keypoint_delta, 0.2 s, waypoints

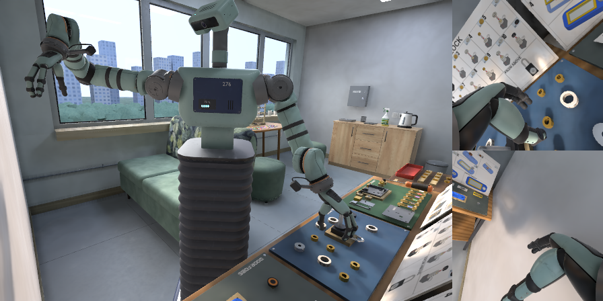R -471 22 645, 0 100 0, -3 0 -100, 81, tips 13 -10 103, 18 89 104, 3 90 105. L 306 361 558, 0 100 1, -77 -1 64, 47, tips 13 -10 105, 20 -69 105, 5 -70 105. Base. Camera 421, 1 25 97, 100 -4 0

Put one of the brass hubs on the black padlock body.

R499500499500500501500501501 L500518501509499493492499506t500499500i500501500m500502500 B500499500
